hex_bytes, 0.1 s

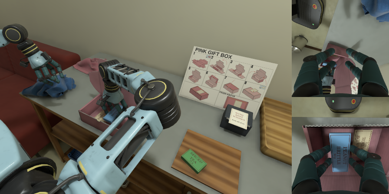R -117 531 536, 0 100 -1, -89 0 46, 39, tips 19 -28 131, 19 27 131, -19 27 131, -19 -28 131. L -391 428 632, 43 90 -2, 4 0 100, 26, tips 19 21 131, 19 -21 131, -19 -21 131, -19 21 131. Base. Camera 614, 3 63 78, 100 -5 0

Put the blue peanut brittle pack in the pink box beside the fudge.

7FC8028A5800800800C81800800800800800800800800800800800800800800800800800800C47800800800800800800800800800800800800800800800
